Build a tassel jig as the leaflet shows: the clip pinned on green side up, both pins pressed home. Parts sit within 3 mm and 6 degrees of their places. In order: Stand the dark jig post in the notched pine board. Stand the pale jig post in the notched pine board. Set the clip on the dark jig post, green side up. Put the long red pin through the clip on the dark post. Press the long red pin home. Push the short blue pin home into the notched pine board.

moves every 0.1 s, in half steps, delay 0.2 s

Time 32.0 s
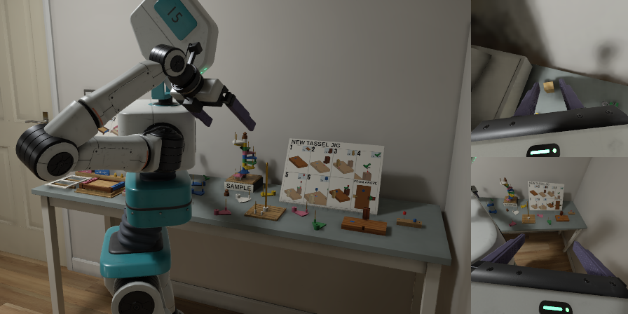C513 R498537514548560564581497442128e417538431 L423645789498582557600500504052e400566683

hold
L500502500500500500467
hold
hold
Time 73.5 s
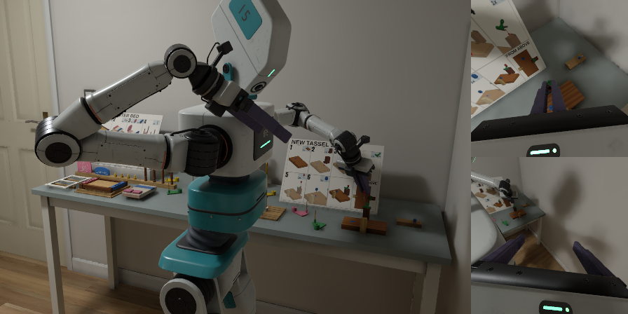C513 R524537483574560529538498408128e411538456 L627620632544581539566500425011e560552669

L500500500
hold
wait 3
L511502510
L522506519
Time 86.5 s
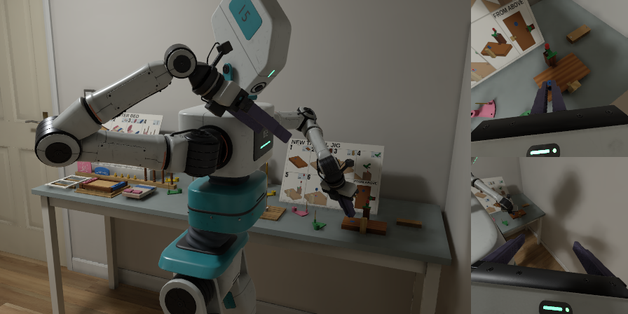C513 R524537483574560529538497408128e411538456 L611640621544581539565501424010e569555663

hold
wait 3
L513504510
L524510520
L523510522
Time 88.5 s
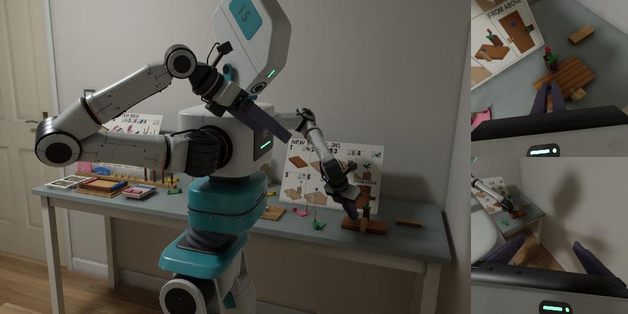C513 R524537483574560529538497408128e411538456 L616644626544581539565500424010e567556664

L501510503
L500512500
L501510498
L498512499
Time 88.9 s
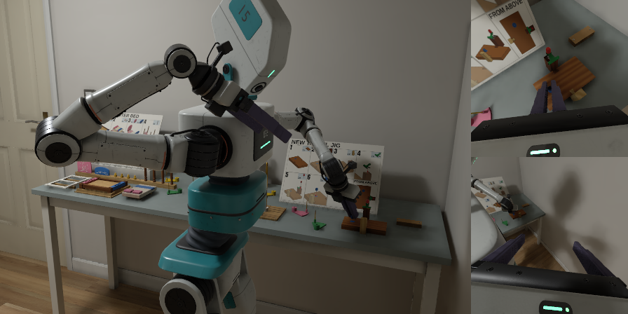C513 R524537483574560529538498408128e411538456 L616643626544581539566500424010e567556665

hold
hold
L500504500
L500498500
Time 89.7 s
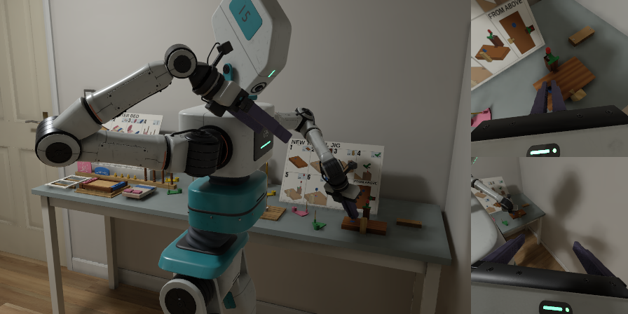C513 R524537483574560529538497408128e411538456 L616643626544581539565500424010e566556665

L500512500
L500512500
L498512499
hold
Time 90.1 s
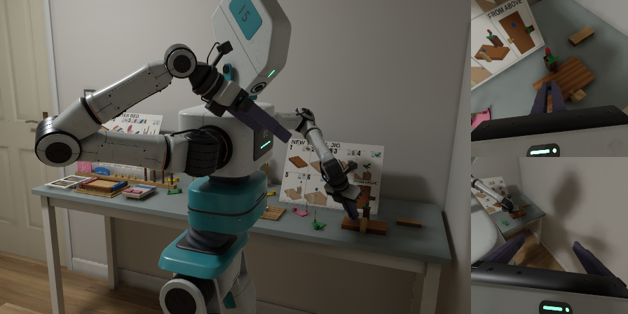C513 R524537483574560529538497408128e411538456 L616643626545580539566500425010e567556664

hold
L498500499
L495490497
L487484490
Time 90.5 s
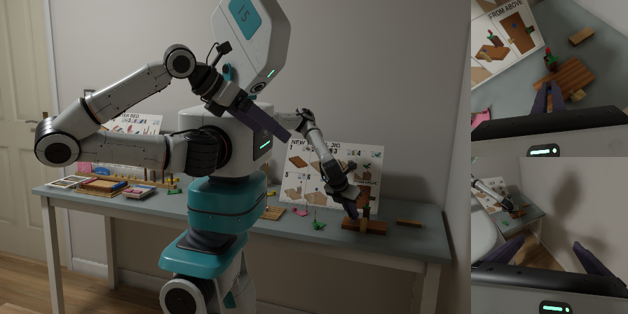C513 R524537483574560529538497408128e411538456 L616643626545581539566500424010e567556664

L478484481
L479490479e514496489
L485496486e513492491
L492498494e505500494
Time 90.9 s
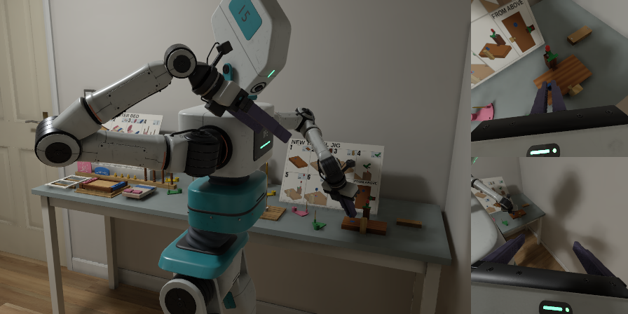C513 R524537483574560529538498408128e411538456 L613641623545581538565500424010e567556664

Le501502498
L500500500
hold
hold
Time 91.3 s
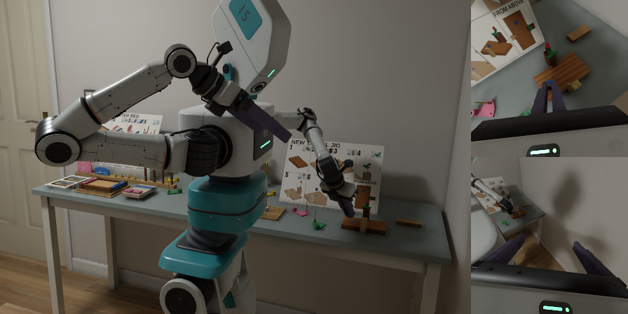C513 R524537483574560529538497408128e411538456 L611640622544581539566500425010e569555663

hold
L513506510
L524510520
L522510519
L514508513
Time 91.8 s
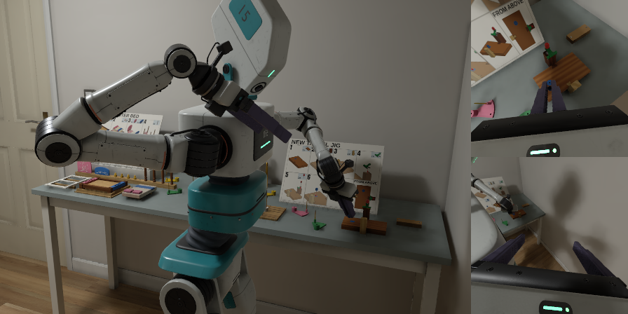C513 R524537483574560529538498408128e411538456 L612641622544581539565500424010e568555663

L506508505
L501512503
L500514500
L500512500
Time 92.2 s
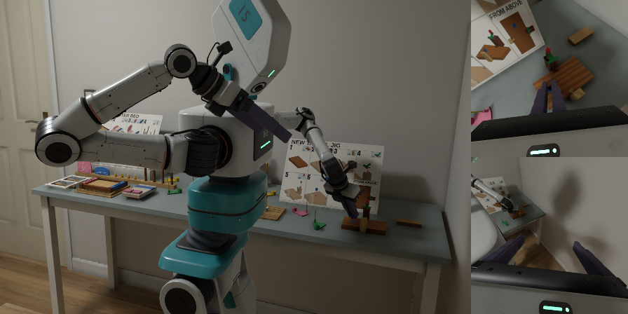C513 R524537483574560529538498408128e411538456 L616643625544581539566500425010e567556664

hold
hold
L500504500
L500496500
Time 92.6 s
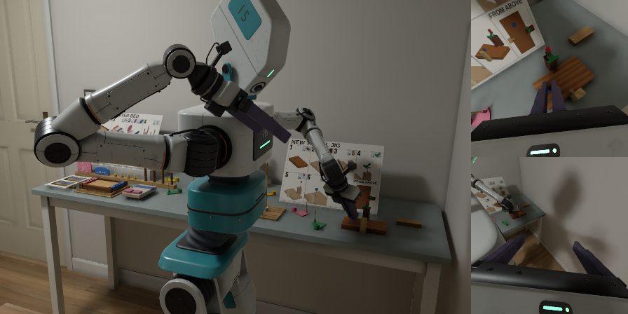C513 R524537483574560529538497408128e411538456 L616643625545580539566500425010e568556664

L502492501
L503492504
L501502503
L500510500
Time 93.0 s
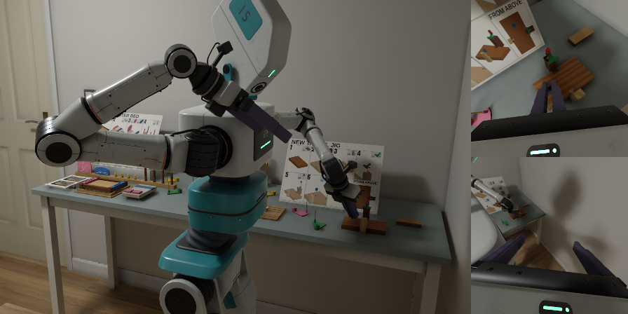C513 R524537483574560529538498408128e411538456 L616642626544581539565500424010e566556665

L500512500
L500512500
hold
hold
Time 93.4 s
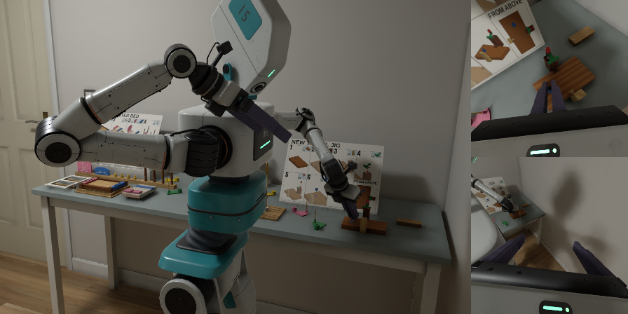C513 R524537483574560529538498408128e411538456 L616643626545581539566500425010e567556664

hold
L500504500
L500496500
L499492497
L500492496
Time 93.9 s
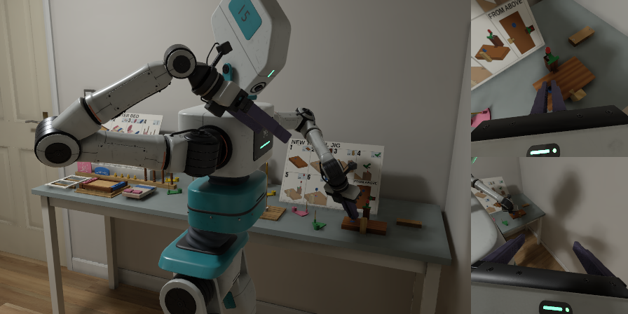C513 R524537483574560529538497408128e411538456 L616643626545581539566500424010e567556664

L502500496
L501510498
L500514500
L500512500
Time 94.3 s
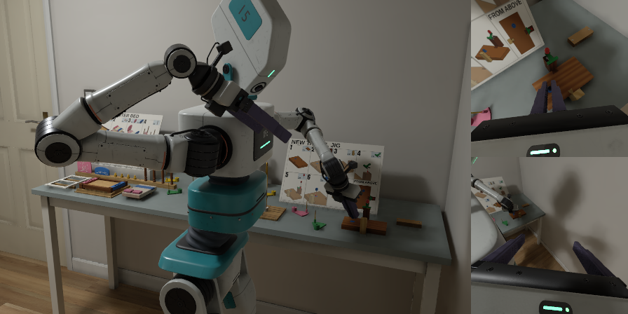C513 R524537483574560529538498408128e411538456 L616643625544581539566500424010e567556664

hold
hold
L499504502
L499498502
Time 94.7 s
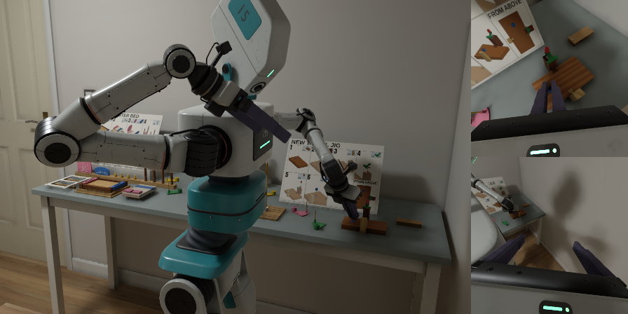C513 R524537483574560529538497408128e411538456 L616643625545580539566500425010e568556664

L499494502
L500492500
L502496501
hold
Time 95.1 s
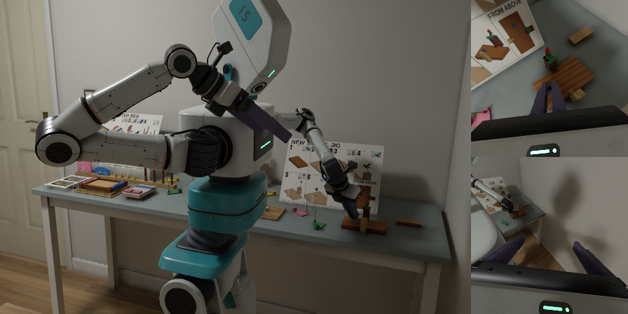C513 R524537483574560529538497408128e411538456 L616643625544581538565500424010e567556664

L502502501
L500504500
L500506500
L500508500
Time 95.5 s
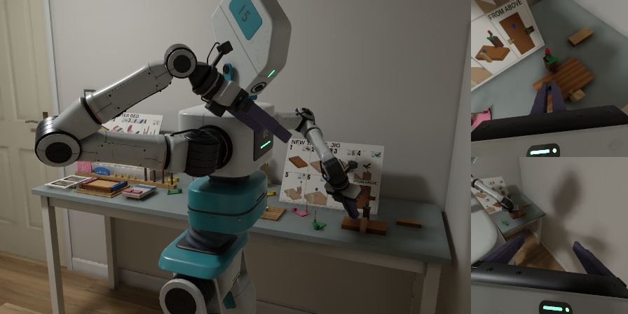C513 R524537483574560529538498408128e411538456 L617643625544581539566500424010e567556664

L500508500
L498508499
hold
hold
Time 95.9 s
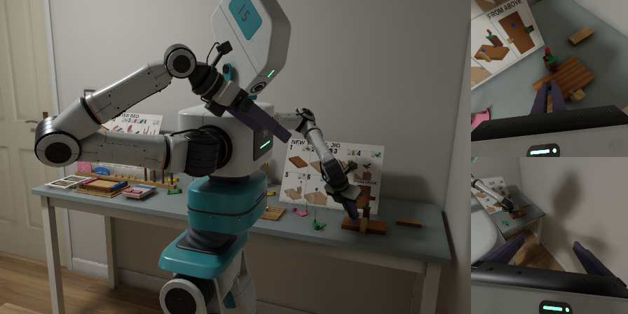C513 R524537483574560529538497408128e411538456 L617644625545580539566500425010e567556664

L498502499
L498496499498500504500
L499492502490500511500
L499492502482500520500
L499498502480500524500
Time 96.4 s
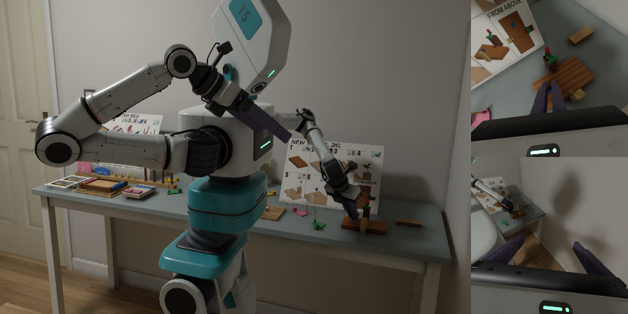C513 R524537483574560529538497408128e411538456 L616643625544581539566500425010e567556664

L500502500480500524500
L501502498478500523500
L500502500480500524500
L500502500487500514500
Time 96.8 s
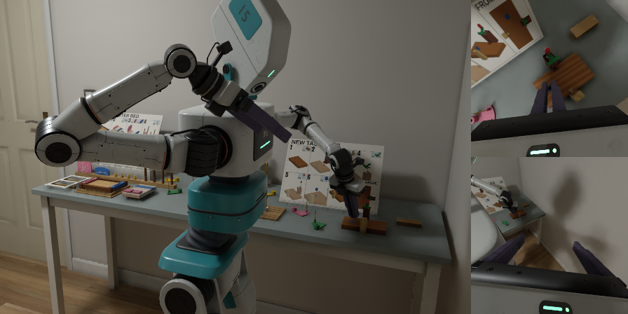C513 R524537483574560529538498408128e411538456 L616643626528593524566500424010e560553669

L501504498
L500506500
L500506500
L500506500
